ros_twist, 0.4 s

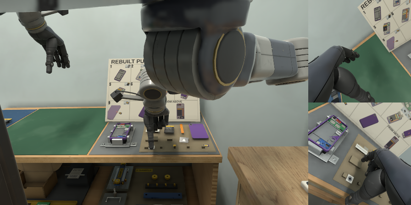R 417 -127 43, 0 0 -100, 100 1 0, 64, tips 16 -6 125, 15 103 124, 7 44 75, -10 40 66, -22 39 59. L 490 190 271, 0 0 -100, -100 0 0, 96, tips 15 12 123, 21 -106 124, 4 -106 125, -13 -107 122, -28 -104 102. Base. Camera -192 -174 362, 95 6 -31, 5 -100 -3

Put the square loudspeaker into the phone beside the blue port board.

right_twist: {linear: {x: 0.000, y: 0.000, z: 0.000}, angular: {x: 0.00, y: 0.00, z: 0.00}}
right_gripper: {position: 0.072}
right_thumb: {thumb_x: 0.000, thumb_y: -0.003, thumb_z: 0.000}
right_index: {index_x: 0.000, index_y: 0.000, index_z: 0.000}
right_middle: {middle_x: 0.000, middle_y: 0.000, middle_z: 0.000}
right_ring: {ring_x: 0.000, ring_y: 0.000, ring_z: 0.000}
right_little: {little_x: 0.000, little_y: 0.000, little_z: 0.000}
left_twist: {linear: {x: 0.000, y: 0.000, z: 0.000}, angular: {x: 0.00, y: 0.00, z: 0.00}}
left_gripper: {position: 0.096}
left_thumb: {thumb_x: 0.000, thumb_y: 0.000, thumb_z: 0.000}
left_index: {index_x: 0.000, index_y: 0.000, index_z: 0.000}
left_middle: {middle_x: 0.000, middle_y: 0.000, middle_z: 0.000}
left_ring: {ring_x: 0.000, ring_y: 0.000, ring_z: 0.000}
left_little: {little_x: 0.000, little_y: 0.000, little_z: 0.000}
cmd_vel: {linear: {x: 0.000, y: 0.000}, angular: {z: 0.000}}
